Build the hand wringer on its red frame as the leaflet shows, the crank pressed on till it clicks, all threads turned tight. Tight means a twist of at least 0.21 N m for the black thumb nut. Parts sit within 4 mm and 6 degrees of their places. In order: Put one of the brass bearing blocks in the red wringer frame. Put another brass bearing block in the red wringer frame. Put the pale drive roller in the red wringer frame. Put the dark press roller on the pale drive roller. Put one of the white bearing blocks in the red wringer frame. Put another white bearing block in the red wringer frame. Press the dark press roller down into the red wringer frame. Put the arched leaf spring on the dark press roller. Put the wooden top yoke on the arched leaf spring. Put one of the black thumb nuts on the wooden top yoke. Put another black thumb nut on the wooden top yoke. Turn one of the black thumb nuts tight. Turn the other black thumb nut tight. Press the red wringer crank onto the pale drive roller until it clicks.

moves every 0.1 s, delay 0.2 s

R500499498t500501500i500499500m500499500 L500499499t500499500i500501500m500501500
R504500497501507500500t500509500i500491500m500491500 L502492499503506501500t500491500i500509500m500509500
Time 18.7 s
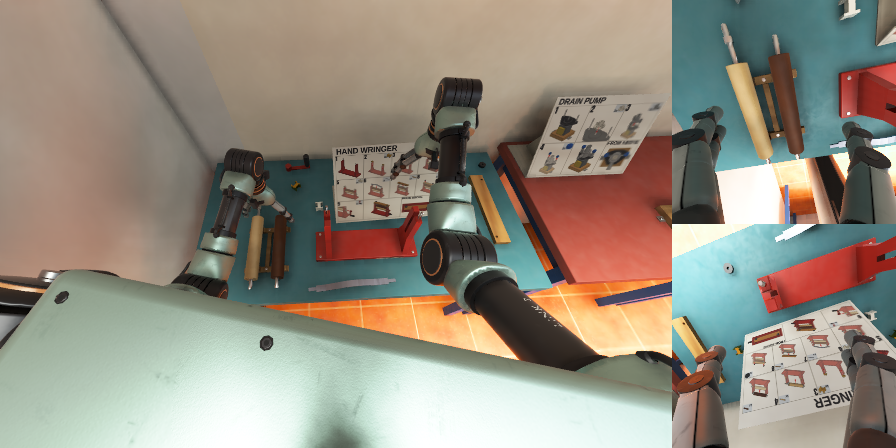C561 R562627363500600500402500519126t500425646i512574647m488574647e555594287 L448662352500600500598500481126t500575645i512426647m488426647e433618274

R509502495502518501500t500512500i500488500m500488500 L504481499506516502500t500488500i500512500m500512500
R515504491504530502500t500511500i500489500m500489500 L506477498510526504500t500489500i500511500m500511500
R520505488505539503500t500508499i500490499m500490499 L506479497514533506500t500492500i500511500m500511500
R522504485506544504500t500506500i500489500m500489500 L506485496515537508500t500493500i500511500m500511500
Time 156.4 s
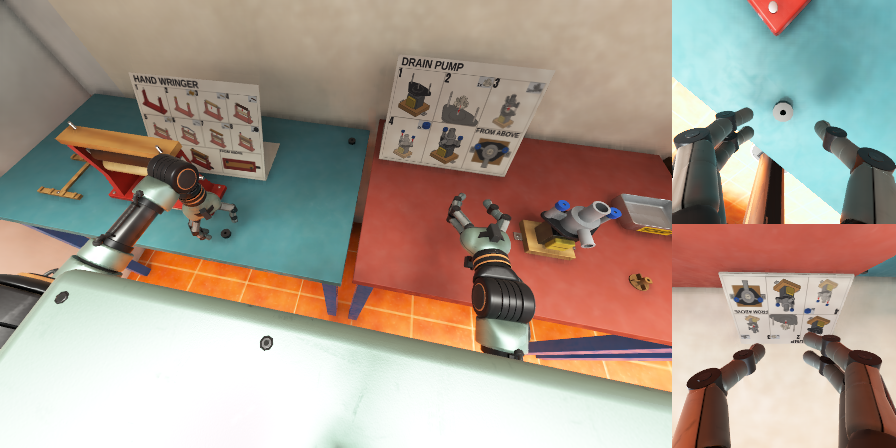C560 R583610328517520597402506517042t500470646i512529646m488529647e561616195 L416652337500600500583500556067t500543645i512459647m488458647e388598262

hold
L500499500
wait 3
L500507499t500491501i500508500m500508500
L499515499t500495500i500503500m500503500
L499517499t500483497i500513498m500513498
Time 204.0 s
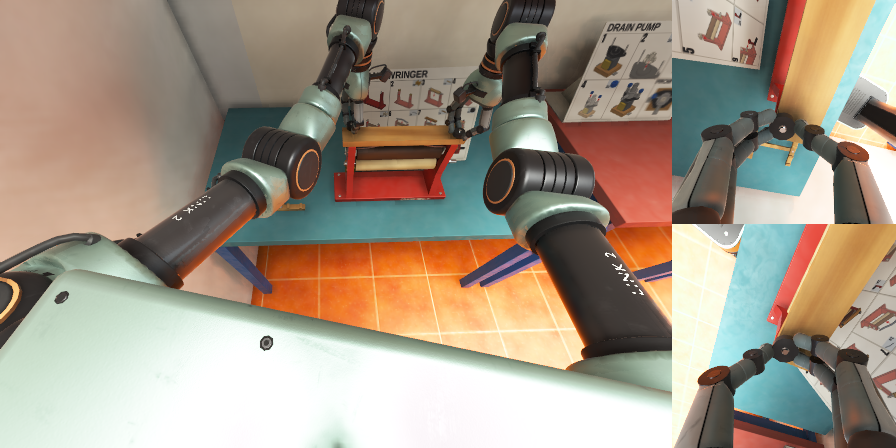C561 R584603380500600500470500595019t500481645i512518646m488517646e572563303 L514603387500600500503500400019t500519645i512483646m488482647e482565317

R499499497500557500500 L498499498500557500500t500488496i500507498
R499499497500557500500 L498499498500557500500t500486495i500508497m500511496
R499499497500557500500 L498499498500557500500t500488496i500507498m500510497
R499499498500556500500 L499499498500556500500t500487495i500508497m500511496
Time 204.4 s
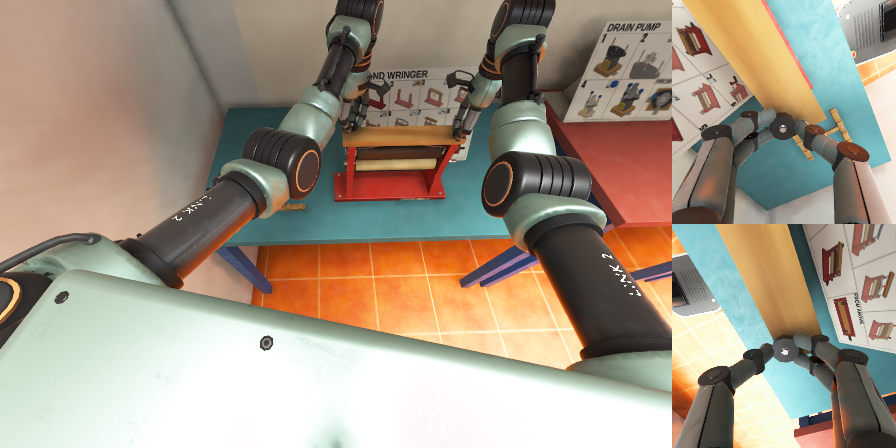C561 R584603380500600500541500591019t500481645i512518646m488517646e572564303 L513603387500600500435500424019t500519646i512483646m488482647e482566316

R499499498500556500500 L499499498500556500500t500485494i500510497m500513496
R499499498500556500500 L499499499500556500500i500510496
R499499498500557500500 L499499499500557500500t500486495i500509497m500512496
R499499498500556500500 L499499499500556500500t500488495i500507497m500511496
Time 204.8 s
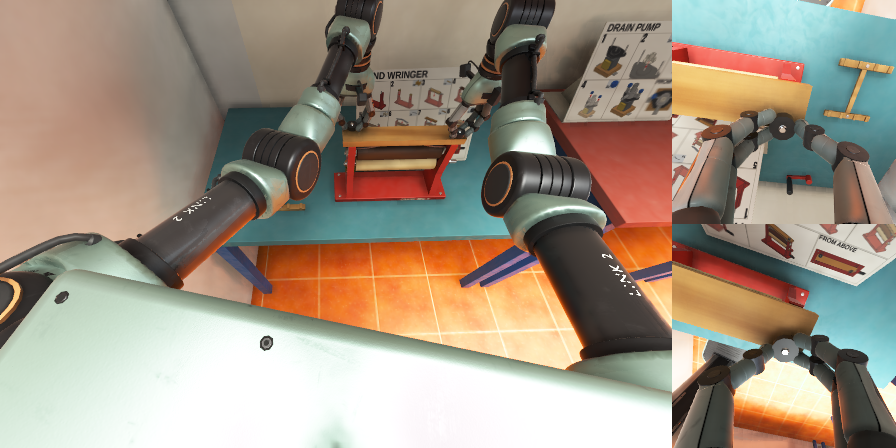C561 R583603380500600500596500529019t500481645i512518646m488517646e572564303 L513603387500600500400500498019t500519646i512483646m488482647e482566316

R499499498500556500500 L499499499500556500500t500485494i500509497m500513496
R499499498500556500500 L499499499500555500500
R499499498500556500500 L499498498500555500500i500510496m500513495
R499499498500557500500 L499499498500557500500t500486495i500509497m500512496
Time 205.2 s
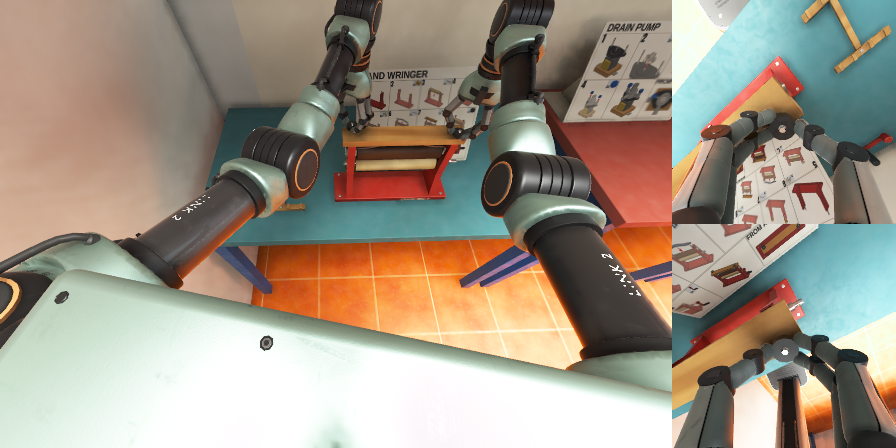C561 R583603380500600500585500447019t500481645i512518646m488517646e572564303 L513603387500600500433500574019t500519645i512483646m488482647e481565317

R499499498500555500500 L500499498501556500500t500487495i500508497
R499499498500537500500 L499498498501537500500t500486495i500509497m500513496
L499498498500516500500t500489496i500507498m500510497
R499498497500503500500 Li500506498
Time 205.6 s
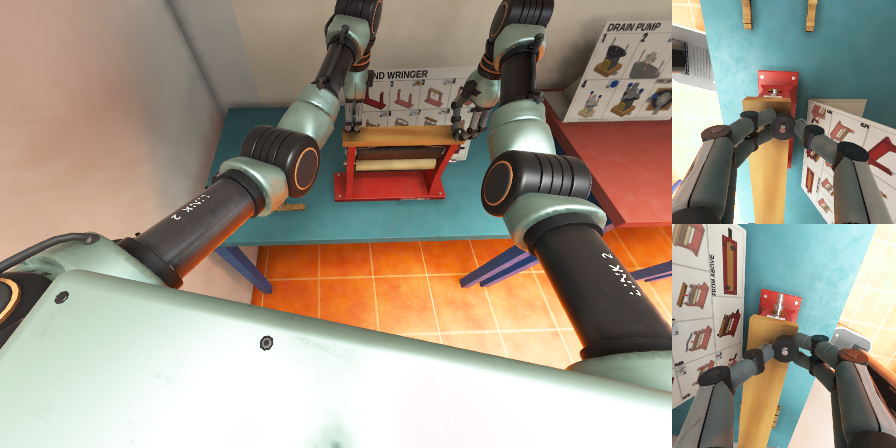C561 R583603380500600500519500402019t500481645i512518646m488517646e572563303 L513603387500600500509500600019t500519645i512483646m488482647e481565317

hold
hold
hold
hold
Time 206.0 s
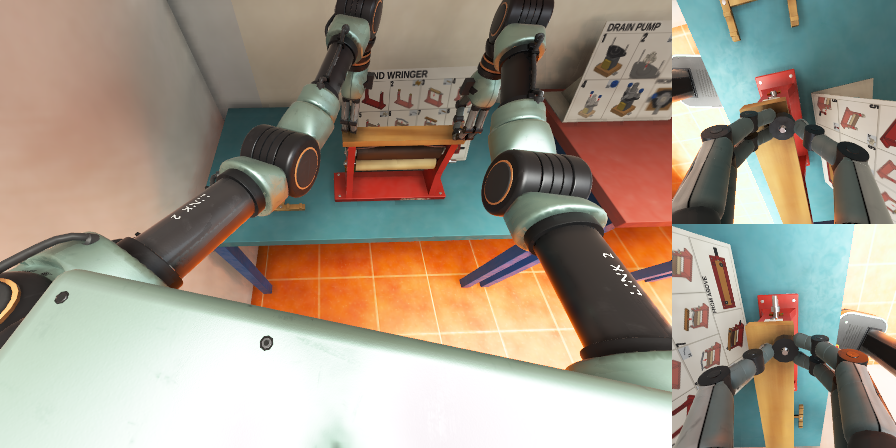C561 R583603380500600500505500400019t500481645i512518646m488517646e572563303 L513603387500600500523500597019t500519645i512483646m488482647e481565317

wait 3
R499499497500498500500t500509497i500494498m500494498 L498498498500498500500t500493498i500504499m500506498
R499499497500496500500t500501500i500499500m500499500 L498498498500496500500t500499500i500501500m500501500
R499499497500495500500t500499500i500501500m500501500 L498498498501496500500t500501500i500499500m500499500
R499499497500494499500t500498500i500503500m500503500 L498498498501495500500t500502500i500497500m500498500
R499499498500492499500t500497500i500504500m500504500 L499499498500492500500t500503500i500496500m500497500
